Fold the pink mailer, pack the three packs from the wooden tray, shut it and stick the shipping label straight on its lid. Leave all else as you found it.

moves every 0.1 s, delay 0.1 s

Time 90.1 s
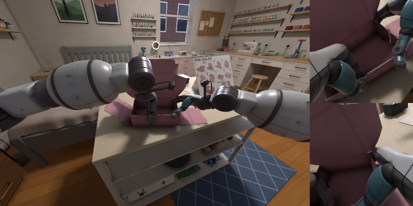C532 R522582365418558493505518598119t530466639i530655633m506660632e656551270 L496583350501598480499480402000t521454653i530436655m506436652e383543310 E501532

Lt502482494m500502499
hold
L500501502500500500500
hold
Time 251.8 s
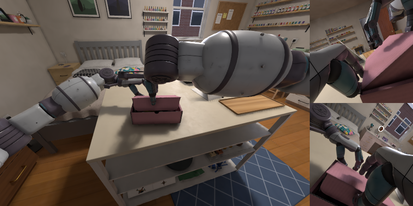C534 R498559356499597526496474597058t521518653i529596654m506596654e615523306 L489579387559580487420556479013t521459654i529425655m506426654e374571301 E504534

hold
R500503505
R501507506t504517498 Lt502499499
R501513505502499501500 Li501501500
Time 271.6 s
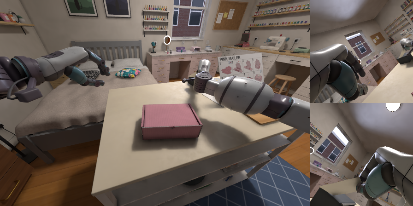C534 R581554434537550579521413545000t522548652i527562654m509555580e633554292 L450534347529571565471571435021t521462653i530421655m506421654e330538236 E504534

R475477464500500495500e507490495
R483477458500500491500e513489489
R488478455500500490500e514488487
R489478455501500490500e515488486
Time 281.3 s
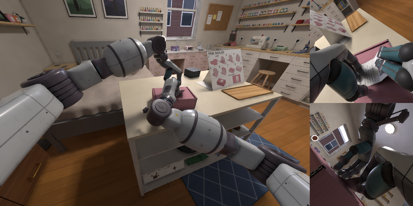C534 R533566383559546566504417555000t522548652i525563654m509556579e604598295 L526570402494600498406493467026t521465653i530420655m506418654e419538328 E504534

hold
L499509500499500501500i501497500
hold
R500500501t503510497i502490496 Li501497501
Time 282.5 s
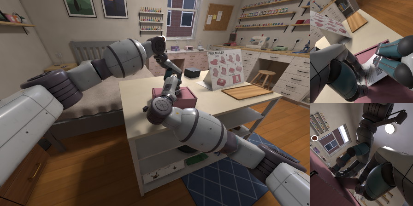C534 R533564383559546566504417555000t524543653i525566654m509556579e604597296 L526570402495600499406495467025t521465653i530421654m506419654e419539328 E504534

Rt496490500m500498509 Li500494501
Rt497492500m500498506
Rt498495500m500499504 Li500500499m500499500
Rm500500503 Lm500499499
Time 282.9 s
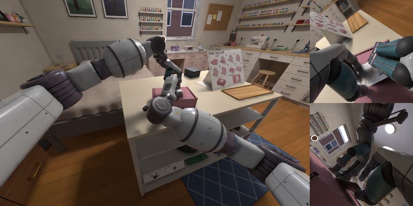C534 R533564383559546566504417555012t521532653i524577654m509553588e604597296 L526570402496600499406495467028t521465653i530416655m506419655e418539328 E504534

Rt499499500i500501500m500500503 Li500502499
Rt499501500 Li500502500
Rm500501502 Li500502500m500501500
Rt500503500 Li500502500m500501500
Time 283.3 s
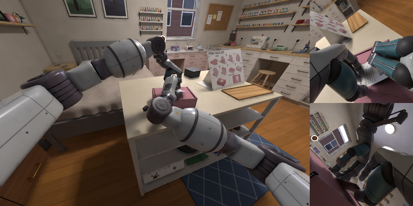C534 R533564383559546566504417555014t521531653i524578655m509553591e604597296 L526570402495600499406495467028t521465653i530417655m506418654e418539328 E504534

Li500502500
Rt500503500 Li500502500
Li500502500
Rt500502501
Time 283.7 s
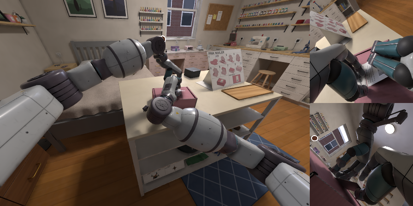C534 R533564383559546566504417555011t521534653i524578655m509554592e604597296 L526570403495600499406495467026t521465653i530419655m506419654e419539328 E504534

hold
L500502500
L500504500
L500506500
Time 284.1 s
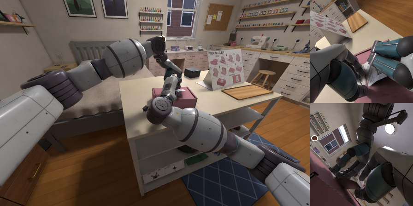C534 R533564383559546566504417555009t521536654i524578655m509554592e604597296 L526570403495600499406495467026t521465653i530419655m506419654e419539328 E504534

L499508500
L499509500
R500501501 L499510500m500499500
Rt500499499 Li500499500
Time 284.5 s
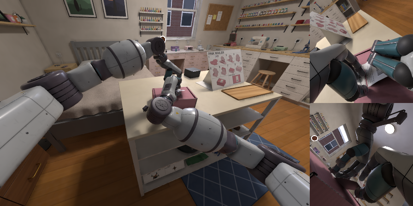C534 R533564383559546566504416555009t521536654i524578655m509554592e604597296 L526571403496600499406496466025t521465653i530420654m506419654e418540328 E504534

Li500499501
Lm500499501
Li501498501
Lm500499501
Li501497501
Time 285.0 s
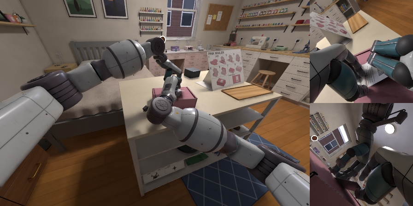C534 R533564384559546566504416555011t521535653i524578655m509554592e604597296 L526571403497600499406497466025t521465653i530420654m506419654e418540328 E504534

R500501498
R500501496
R500501495t500501500 Li500496501
R500500494t499501500
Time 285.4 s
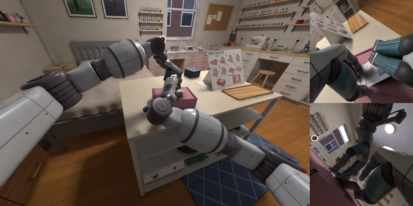C534 R533564382559546566504416555011t523535653i524578655m509554592e604598296 L526571403497600499406497466025t521465653i530421654m506419654e418540328 E504534

R500500494t498501500e499505497 Lm500498501
R500499494t497501500e496509496 Li500495501
R500499493t495500500e495512495
R500501502t494500499e501498501 L500501501500500500500i500494501
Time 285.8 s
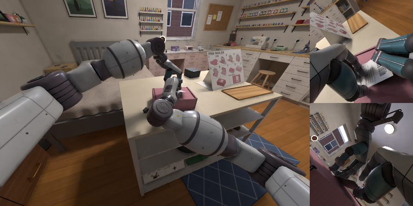C534 R534564381559546566504416555010t526536654i524578655m509554592e604600294 L527571402497600499406497467025t521465653i530421654m506419654e418540328 E504534

R499500504t492500499
Rt498500500 Li500495501
Rt501501500 Li500499500
Rt502502500 Li500500501
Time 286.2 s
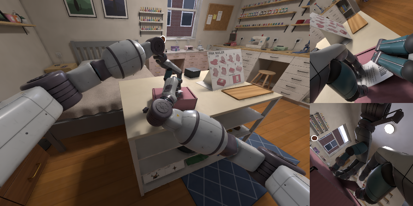C534 R533564381559546566504416555010t520536653i524578655m509554592e604599295 L527570402497600499406497467028t521465653i530416655m506418655e418540328 E504534

Li500501500
Rt501502500 Lm499500500
Li500501500
hold
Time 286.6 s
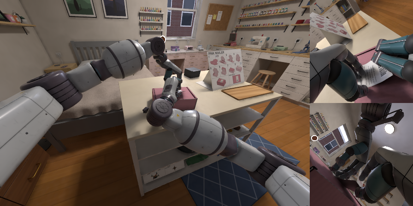C534 R533564381559546566504417555008t521538653i524578655m509554592e604599295 L527570402497600499406497467027t521465653i530417655m505418655e418540328 E504534

R500500499 Li499501500
R500500498 Li499502500m501501500
R500500496
R501500495e499507496
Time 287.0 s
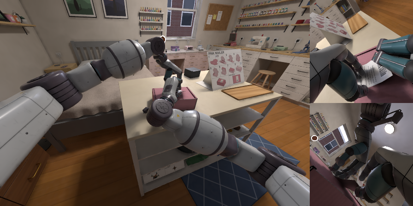C534 R533564380559546566504417555007t521538653i524578655m509554592e604599295 L527570402497600499406497467027t521465653i529418655m505418655e418540328 E504534

R501500495e496511494 Li500502499
R500501496e495512494
R500500496e496510495
R500501495
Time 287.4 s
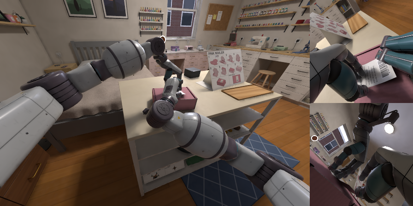C534 R534564378559547566504417555007t521538653i524578655m509554592e603603293 L527571402497600499406497467026t521465653i529420654m506419654e418540328 E504534

R501500495 Li501500500m500499500
R501500495e498507496
R500501496e496510495 Li501499500
R500501498e497506497 Li500499500
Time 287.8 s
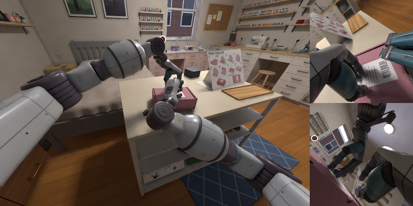C534 R534564376559546566504417555007t521538653i524578655m509554592e602605291 L527571402497600499406497467026t521465653i530420654m506419654e418540328 E504534

Lm499499500
Li500499500
hold
R502497495e498505497 L500498500i500498501
R506491483500500502500e493518489 L500491500m500500501
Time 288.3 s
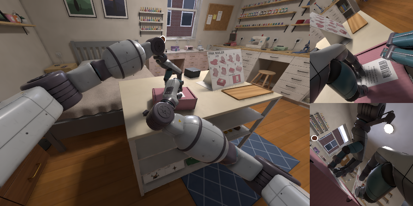C534 R534564376559546566504417555007t521538653i524578655m509554592e601607290 L527571402497600499406497467026t521465653i530420654m505419654e418540328 E504534

R514484476501501506500e487528483 L500485499500500501500
R526481479502502511500e489526482 L500486496499499503500i500501500
R534481485502503515500e488525482 L500492491498499504500
R539483489502504517500e490520485 L501497483
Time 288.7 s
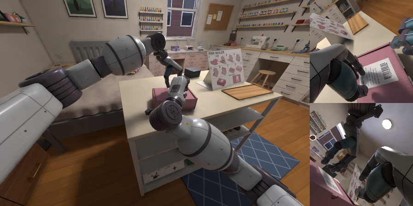C534 R538560369556550566509417555007t521538653i524578655m509554592e598616284 L526567402496600499406496467027t521465653i530418655m505418655e419537328 E504534

R540484489502503515500 L502500479
R541483487501501511500 L501505481
R544484486500499507500e525498487 L501510487
R547485486499497504500e534495483 L501513494
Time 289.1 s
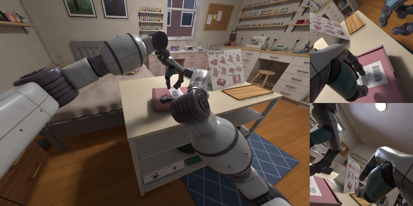C534 R554553364546560566530420552007t521538653i524578655m509554592e598622278 L527566395493600498406493466027t521465653i530419655m505418655e416537327 E504534

R548486486499496502500e540494477 L501514498
R548486485499495501500e541493474 L500513500
R541487486499496500500e534494476 L500509500
R522494492499498500500e518497486 L500509500
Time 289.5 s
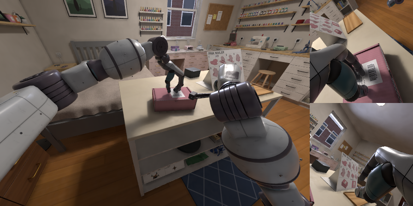C534 R576546357538564567531423555007t521538653i524578655m509554592e613619270 L527571393493600498406493466026t521465653i530419655m505419655e414539327 E504534

R506499499500499500500e505499496 Li500499500m501499500
Re501500500
hold
Li500498501m500498501
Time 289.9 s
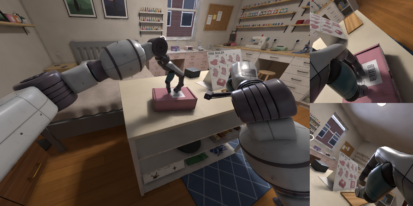C534 R582544355536564568530423557007t521538653i524578655m509554592e618618266 L528571393494600498406494466025t521465653i530420654m506420654e414540327 E504534

L499505500
L499498500i500497501
L499491500m500498501
R500500501 L500485498
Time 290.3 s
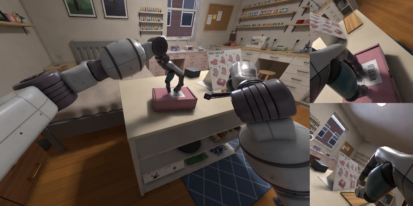C534 R582544355536564568530423557007t521538653i524578655m509554592e618618266 L527570392493600497406493466027t521465653i530418655m506418655e414540327 E504534

L501485492i500501500m500501500
L502491483e494493498
L502498479e490496497
L501505481
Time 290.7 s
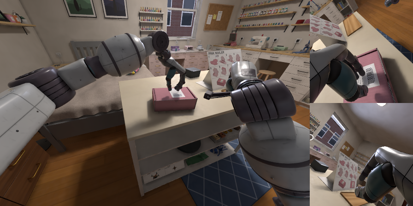C534 R582544355536564568530423557007t521538653i524578655m509554592e618618266 L528565388493600497406493466026t521465653i530418655m506419655e414537327 E504534

L501511487
L501513494
L501513498
L500513500
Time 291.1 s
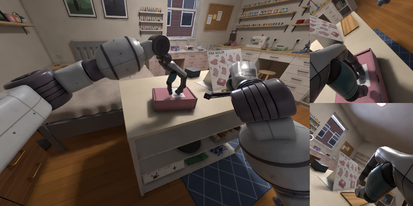C534 R582544355536564568530423557007t521538653i524578655m509554592e618618266 L528569383493600497406492466026t521465653i530419655m506419655e411538326 E504534

L500510500
Lm500499500
hold
hold
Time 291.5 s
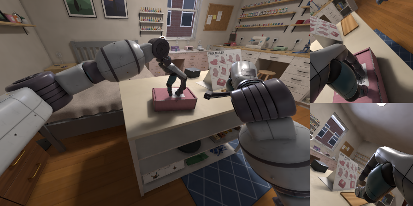C534 R582544355536564568530423557007t521538653i524578655m509554592e618618266 L529571383494600498406494466025t521465653i530420654m506420654e410540326 E504534

Lm500498500
L499504500
L499495500i501498500
L496483500500500501500e500487500
L489468500501498500500i500499500e492481497
L477463498502494498500i499500500m500501500e480482493
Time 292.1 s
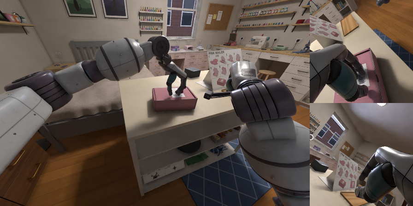C534 R582544355536564568530423557007t521538653i524578655m509554592e618618266 L528568383493600497406493466027t521465653i530418654m506418654e410538325 E504534

L462472497502490496500e460491484
L450482497503487495500i500501500
L444485497503485494500
L445486496503485494500
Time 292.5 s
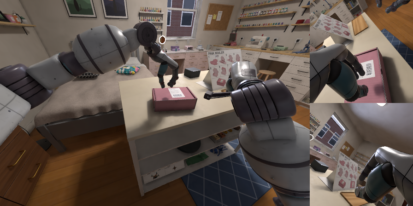C534 R582544355536564568530423557007t521538653i524578655m509554592e618618266 L514556382498600501411499454027t521465653i529418654m506419654e396534320 E504534

L446486496503486495500e450499469
L446485496503486495500e454496468
L446485496503485495500e456498466
L454488497503487496500e463500469
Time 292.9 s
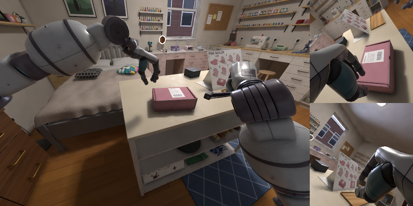C534 R582544355536564568530423557007t521538653i524578655m509554592e618618266 L491550381506600506424509436026t521465653i530419655m506419654e374534306 E504534

L475493498
hold
L502501501499500500500
hold
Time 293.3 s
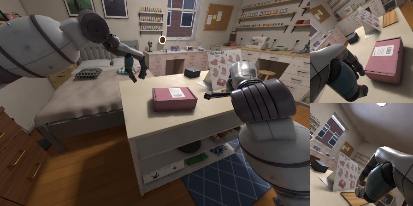C534 R582544355536564568530423557007t521538653i524578655m509554592e618618266 L479546380509599510432514428026t521465653i530419654m506419654e365534298 E504534

L499500500500500500500
hold
hold
hold
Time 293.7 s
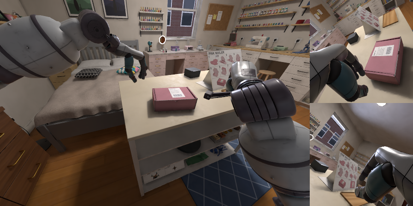C534 R582544355536564568530423557007t521538653i524578655m509554592e618618266 L479546380509599510432513428026t521465653i530419654m506419654e365534298 E504534

hold
hold
hold
hold
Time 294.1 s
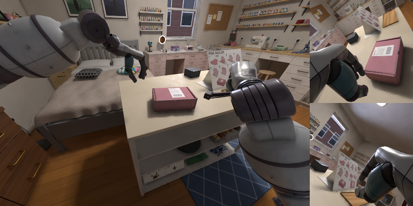C534 R582544355536564568530423557007t521538653i524578655m509554592e618618266 L479546380509599510432513428026t521465653i530419654m506419654e365534298 E504534

hold
hold
hold
hold
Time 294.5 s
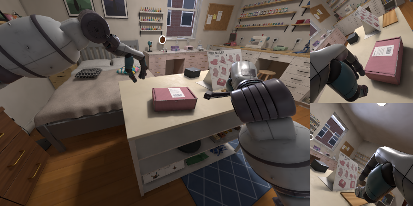C534 R582544355536564568530423557007t521538653i524578655m509554592e618618266 L479546380509599510432513428026t521465653i530419654m506419654e365534298 E504534

done
